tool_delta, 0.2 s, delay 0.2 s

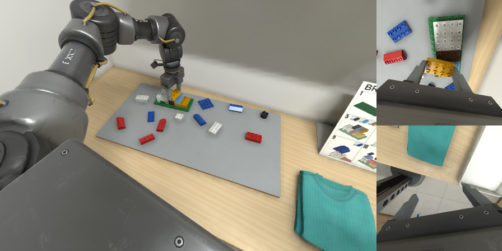R 486 322 -70, 0 100 0, 100 0 10, 110. L -68 513 610, 0 100 -1, 57 1 82, 62. Base. Head 32 51. Camera 605, 0 78 63, 100 0 0

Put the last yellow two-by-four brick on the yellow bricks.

R500500500 L462536506500500472490 B500500500
